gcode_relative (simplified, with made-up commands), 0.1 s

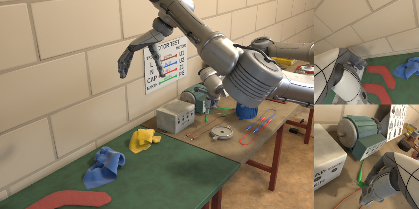R 653 -198 81, 12 7 -99, 25 -97 -3, 0, tips 18 42 122, 19 62 123, 7 49 68, -11 46 60. L 612 454 512, 0 0 -100, -89 -46 0, 104, tips 9 10 133, 25 -112 135, 6 -113 135, -11 -113 131. Camera 64 1250 833, 48 -77 -41, -85 -52 -2

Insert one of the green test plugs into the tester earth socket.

T1 G91 G1 X1.3 Y6.9 Z-0.6 A0.5 B-0.2 C-5.7 S0.0
